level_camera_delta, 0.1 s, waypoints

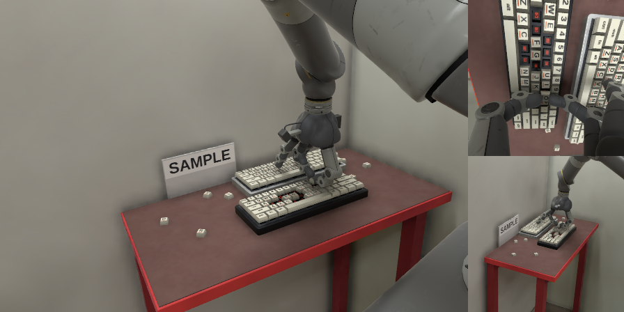R 164 397 784, -3 100 6, -44 -7 90, 9, tips 0 -18 158, 30 111 167, 0 14 160, -30 113 167. Camera 443, -3 38 92, 100 8 0

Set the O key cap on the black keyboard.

R499503500496498499491t500502499i500500500m500497498r500504496
